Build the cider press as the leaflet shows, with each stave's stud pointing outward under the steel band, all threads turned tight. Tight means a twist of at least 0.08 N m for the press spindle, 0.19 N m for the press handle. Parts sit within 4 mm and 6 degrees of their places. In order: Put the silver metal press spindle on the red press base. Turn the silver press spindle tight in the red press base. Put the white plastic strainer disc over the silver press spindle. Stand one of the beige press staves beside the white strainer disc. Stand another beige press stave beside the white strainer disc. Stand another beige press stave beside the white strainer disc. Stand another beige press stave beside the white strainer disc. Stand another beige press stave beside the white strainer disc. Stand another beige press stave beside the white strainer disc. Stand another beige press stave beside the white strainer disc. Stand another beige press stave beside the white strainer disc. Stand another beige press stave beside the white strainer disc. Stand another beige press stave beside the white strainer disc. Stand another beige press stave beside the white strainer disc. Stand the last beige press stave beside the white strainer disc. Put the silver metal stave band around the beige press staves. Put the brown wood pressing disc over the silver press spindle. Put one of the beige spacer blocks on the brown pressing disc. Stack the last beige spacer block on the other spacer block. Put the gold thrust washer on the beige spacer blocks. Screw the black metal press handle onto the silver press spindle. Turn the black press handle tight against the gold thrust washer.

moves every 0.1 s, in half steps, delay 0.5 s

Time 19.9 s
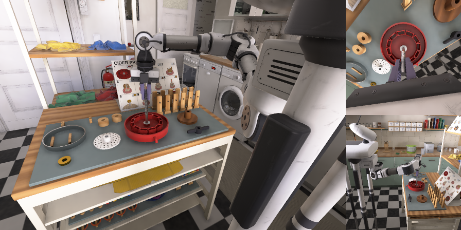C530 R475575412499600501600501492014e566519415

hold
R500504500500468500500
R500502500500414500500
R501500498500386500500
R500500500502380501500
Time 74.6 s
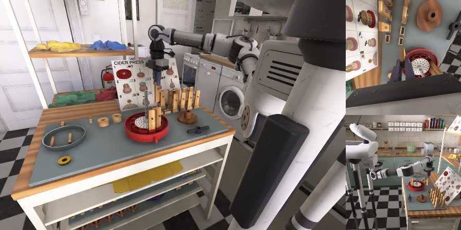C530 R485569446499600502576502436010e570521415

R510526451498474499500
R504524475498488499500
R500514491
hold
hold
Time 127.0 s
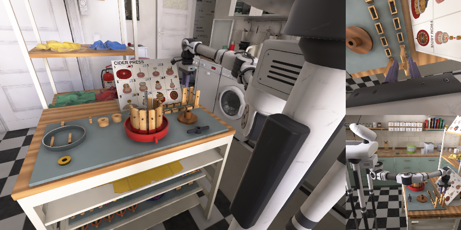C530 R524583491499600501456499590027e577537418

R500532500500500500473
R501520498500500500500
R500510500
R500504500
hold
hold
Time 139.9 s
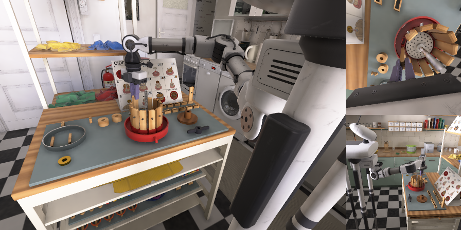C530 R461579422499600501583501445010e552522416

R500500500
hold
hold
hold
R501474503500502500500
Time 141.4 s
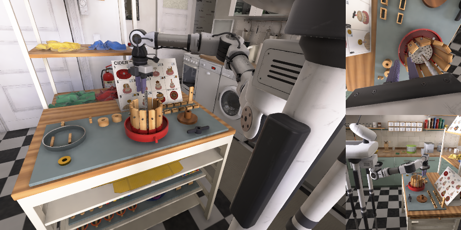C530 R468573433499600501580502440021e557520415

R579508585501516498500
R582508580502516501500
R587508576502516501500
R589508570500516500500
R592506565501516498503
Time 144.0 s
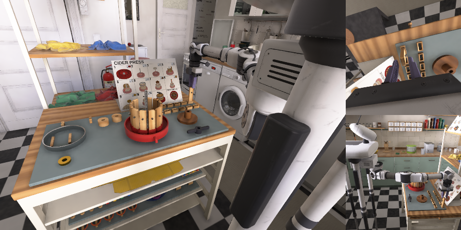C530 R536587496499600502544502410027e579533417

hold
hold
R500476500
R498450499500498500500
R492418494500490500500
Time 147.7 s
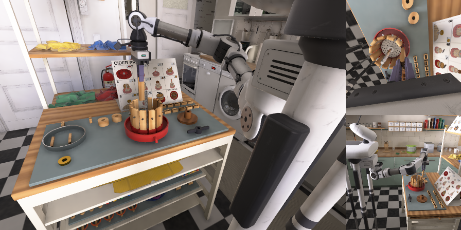C530 R468561427499600501455499589010e555523416

hold
R500500500
hold
hold
R500510500
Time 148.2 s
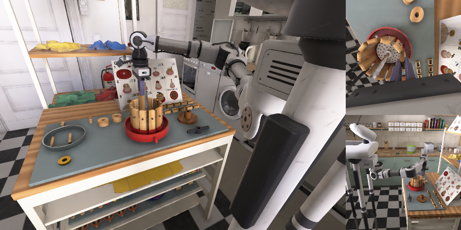C530 R468575427499600501456499590010e557529418

R500522500
R500530500
R500528500
R500528500
R500526500500500500511
R500516500
hold
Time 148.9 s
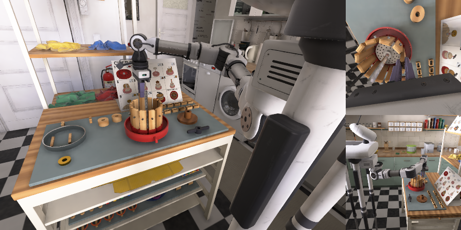C530 R468578427499600501456499590010e557530418

hold
hold
hold
R500474500
R496450495
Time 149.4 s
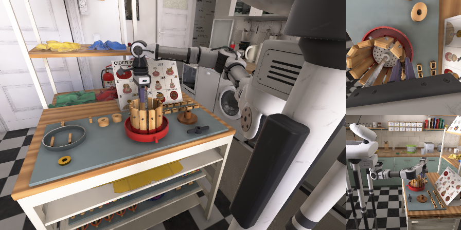C530 R468584427499600501456499590011e557533419

R475432480
R451438460
R430472445
R421512435
R416536433
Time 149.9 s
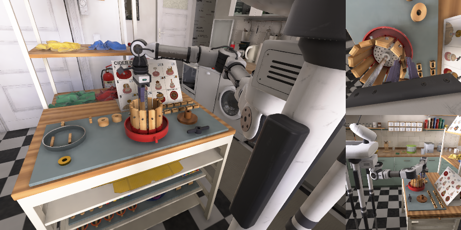C530 R468581427499600501456499590021e557532419

R414540432
R417542431
R417544431
R417544431
R417542431
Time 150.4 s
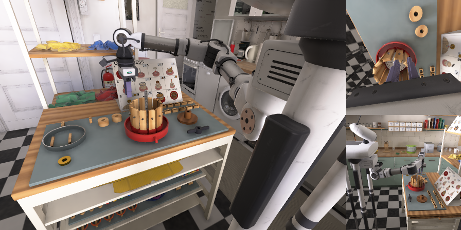C530 R453574415499600501455499590021e545527416

R417542431
R417542431
R416542433
R417542431
R419542434
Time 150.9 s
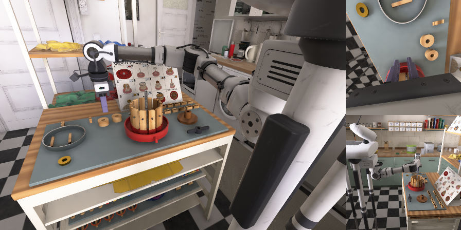C530 R432584398499600500456499590021e523531410

R425540437
R441540453
R462540469
R482530486
R495514497
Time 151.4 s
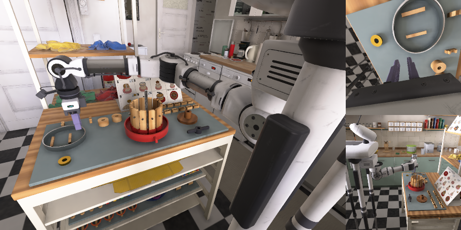C530 R410595381499600500456500590021e501537397

R500504500
R500502500
hold
hold
hold
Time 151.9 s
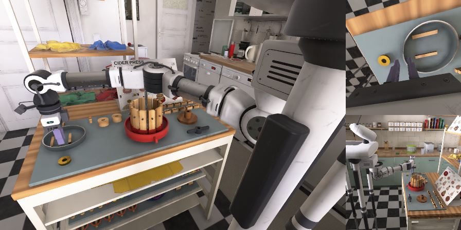C530 R399604372499600500456500590021e489543385

R500516500
R500532500
R500538500
R500530500500500500479
R501520498
R501512498
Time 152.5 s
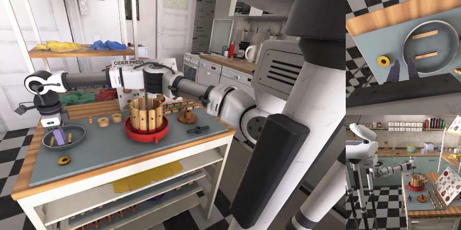C530 R399604372499600500456499590021e489544385

R500504500
hold
hold
hold
hold
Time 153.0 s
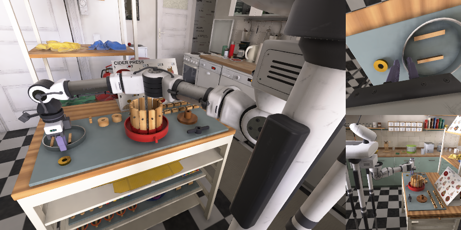C530 R399612372499600500456500590021e489547385

hold
R500474500
R502446501
R511414506500498500500
R522398510500494500500
R541396517500490500500
R558404522500486500500
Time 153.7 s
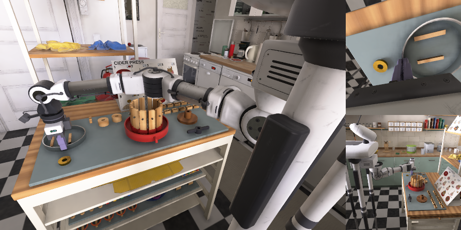C530 R399612372499600500456500590004e489548385

R579422531500482500500
R590436535500478500500
R596448537501476498500
R598452537501476498500
R600454537501476498500
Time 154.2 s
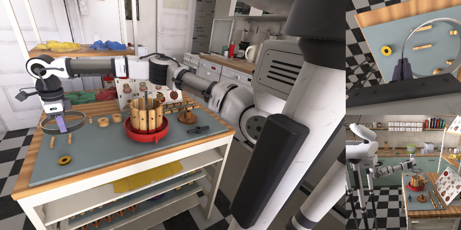C530 R405590374499600499451500587004e493537389

R602454538500476500500
R602454538500476500500e594490541
R602454538498476499500e595492535
R600456537498476499500
R601456540500476500500
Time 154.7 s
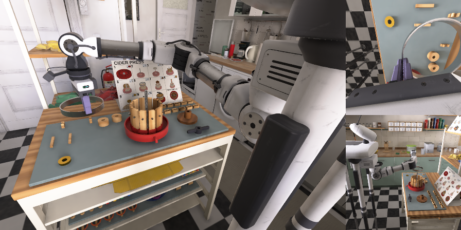C530 R426576382499600500437499577004e513528404

R602454538501476498500
R602454538501476498500
R602456538500476500500e605472499
R602464538500476500500e609476495
R604486539500476500500e607500496
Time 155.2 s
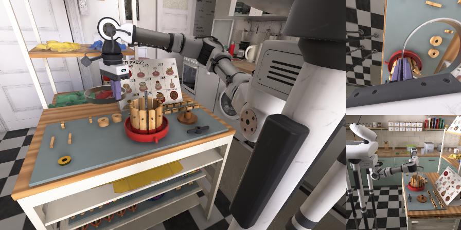C530 R452565391499600500422499563004e537524414

R597514536500476500500e604510492
R573554530500482500500e590510489
R545580517500490500500e562522494
R521582507500496500500
R508566502
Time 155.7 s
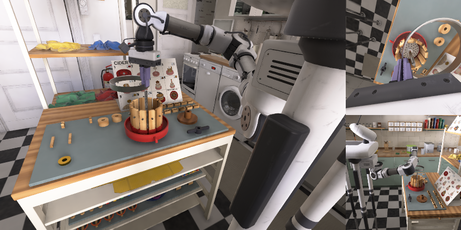C530 R480554401500600501410499543004e563520415

R500538500
R500516500
R498504499
hold
hold
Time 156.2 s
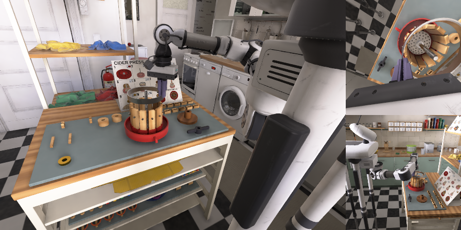C530 R494570406501600500405500532004e582525414

R500498500
hold
R500502500501500503500
R500512500502500505500
R501518498502500505500
R501518498
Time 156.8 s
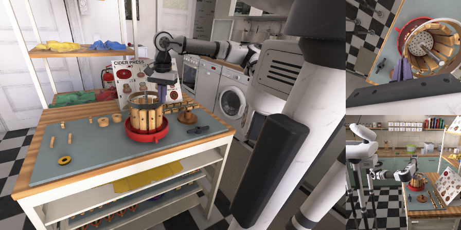C530 R494574406500600501405500532004e582527415

R500516500501500503500
R500516500
R500514500500500500510
hold
hold
hold
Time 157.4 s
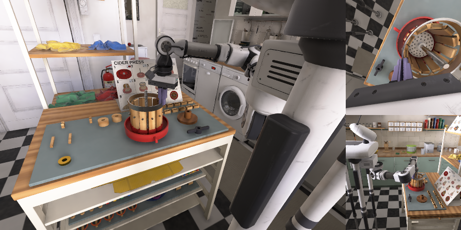C530 R494577406498600501405498532004e583529415

hold
hold
hold
hold
R509484509497504501503
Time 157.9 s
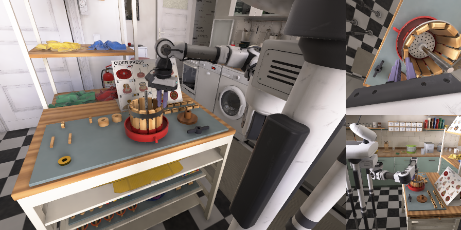C530 R493579406498600501405498532014e584531415

R519472519494510503509
R535482537486520506500
R544504549480528508516
R551518557479532509500
R553520558478532511506
R553518558480532512500
R553518558480532512507
R551520557481532515500
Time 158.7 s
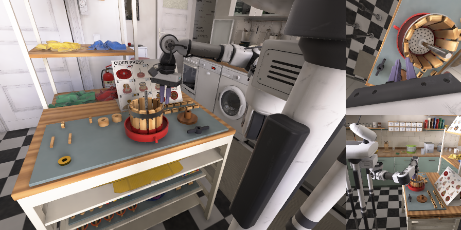C530 R497576409496600497408497539016e589531414

R550520559483532516506
R549520560484532517500
R548526559484530517505
R544546553487528516500
R539564546488524514500
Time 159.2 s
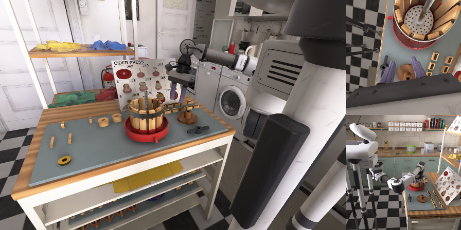C530 R509580422484597483421498561042e605542408

R525568529493516510500
R511560513
R501538503
R500520500
hold
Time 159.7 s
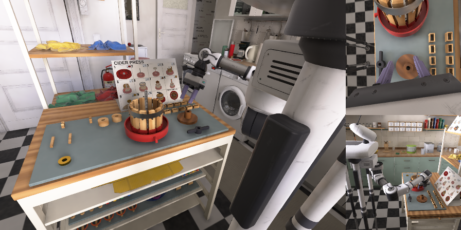C530 R522585437465590475441499580054e615554401

hold
hold
R500516500
R500532500
R500540500
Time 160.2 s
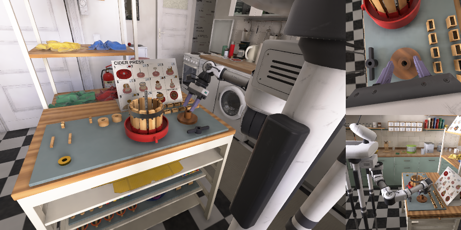C530 R526599443457587475448499586054e618562398

R500532500500500500460
R500520500500500500460
R500510500500502500460
R500504500
hold
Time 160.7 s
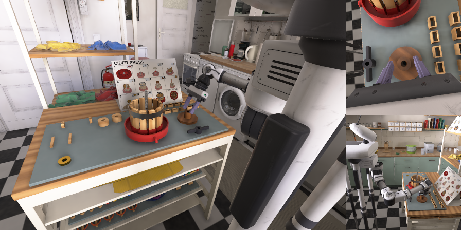C530 R526602443457587475448499586054e618564398

R500500500500500500460
hold
hold
hold
hold
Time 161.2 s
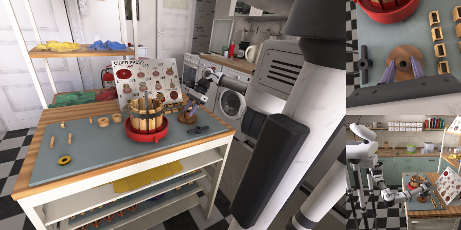C530 R526607443457587475449499586038e618566397

R500478500
R500452500
R496420498
R493402496
R484392492
R475394487
R462400478
R453406473
R442414465
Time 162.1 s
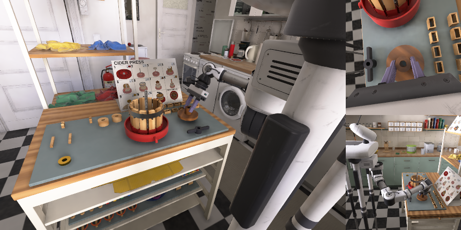C530 R526599442457587475449499586037e618562398

R433422460
R424434455
R419442452
R415450450
R414452449
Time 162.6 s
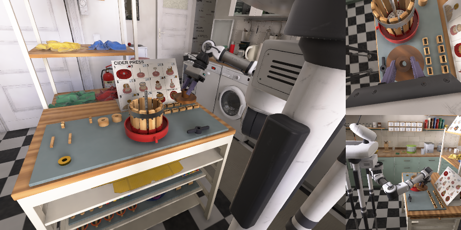C530 R519573438457587475449499586037e614548402

R415456448
R415458448
R416466449
R421478453
R445508466
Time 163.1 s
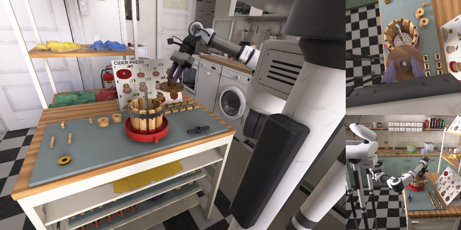C530 R500557427457587475449499586037e602537409

R471532482
R491532495e504510502
R498516499
R502504501
hold
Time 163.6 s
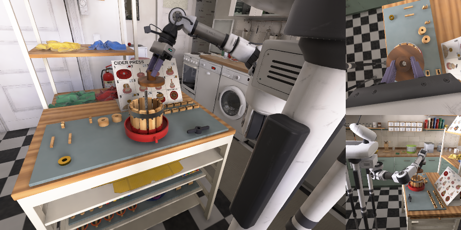C530 R480548415457587475449499586037e586528414

hold
hold
hold
R500510500
R500522500
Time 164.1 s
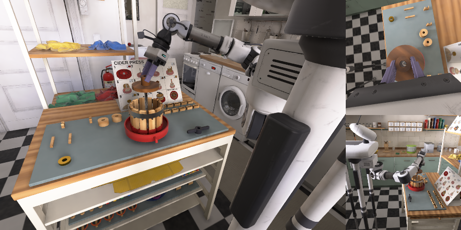C530 R474553411457587475449499586037e585529415

R500532500
R499536497
R499556497
R500578500
R500592500
R500594500
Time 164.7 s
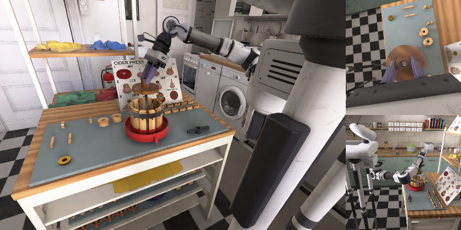C530 R474556412457587475449499586037e585530415

R502588501
R502580501
R500560500
R500542500500500500511
R500520500
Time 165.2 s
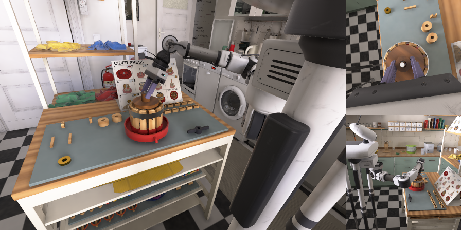C530 R474571412457587475449499586037e587538415

R500508500
hold
hold
hold
hold
